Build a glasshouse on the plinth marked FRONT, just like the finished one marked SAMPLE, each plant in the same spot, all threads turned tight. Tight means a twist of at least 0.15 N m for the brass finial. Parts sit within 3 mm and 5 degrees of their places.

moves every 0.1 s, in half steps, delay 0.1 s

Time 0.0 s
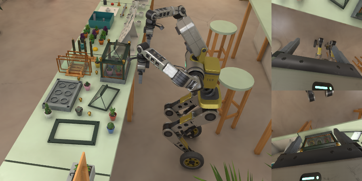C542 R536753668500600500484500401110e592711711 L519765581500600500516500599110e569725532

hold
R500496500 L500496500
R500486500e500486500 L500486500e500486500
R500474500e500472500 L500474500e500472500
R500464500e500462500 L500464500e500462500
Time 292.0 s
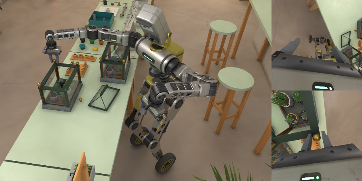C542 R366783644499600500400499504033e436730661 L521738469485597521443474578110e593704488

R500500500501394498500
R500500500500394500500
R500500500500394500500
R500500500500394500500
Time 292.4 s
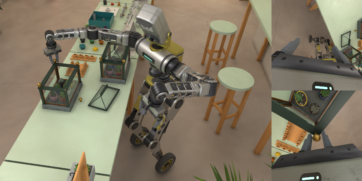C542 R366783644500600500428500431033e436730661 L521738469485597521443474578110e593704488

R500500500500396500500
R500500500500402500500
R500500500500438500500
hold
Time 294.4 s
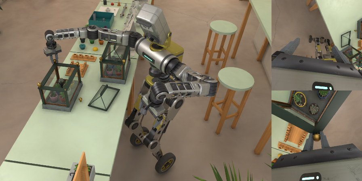C542 R366783644500600500413500451023e436729661 L521738470485597521443474578110e593704488

R500500500500606500500
R500500500500606500500
R500500500500606500500
R500500500500606500500
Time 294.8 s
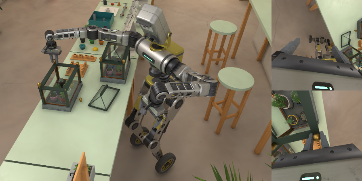C542 R366783644500600500404500529023e436729661 L521738470485597521443474578110e593704488

R500500500500606500500
R500500500500604500500
R500500500500604500500
R500500500500606500500
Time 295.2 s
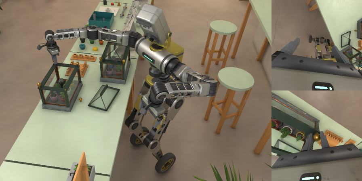C542 R366783644500600500453500588023e436730661 L521738469485597521443474578110e593704488

R500500500500606500500
R500500500500606500500
R499500502500606500500
R499500502500606500500
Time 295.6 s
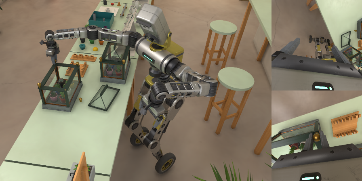C542 R366783644500600500531500595023e436730661 L521738469485597521443474578110e593704488

R499500502500606500500
R499500502500606500500
R499500502500606500500e497490496
R499500502500606500500
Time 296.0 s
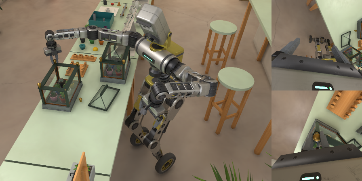C542 R366783644500600500590500544023e436730661 L521738469485597521443474578110e593704488

R499498502500606500500
R499498502500606500500
R499498502500606500500
R499498502500604500500
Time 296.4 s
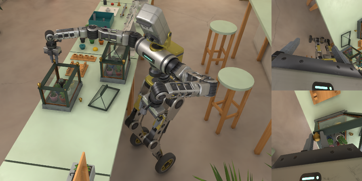C542 R366783644499600500594500466023e436729661 L521738469485597521443474578110e593704488

R500498500500598500500
R500498500500562500500
R500498500500522500510
hold
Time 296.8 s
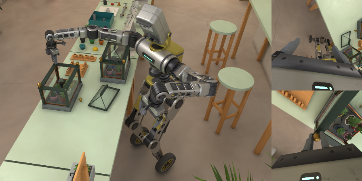C542 R365783644499600500561500421023e436729661 L521738469485597521443474578110e593704488

hold
R500500500
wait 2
R500500500500456500500
R500502500501412498500
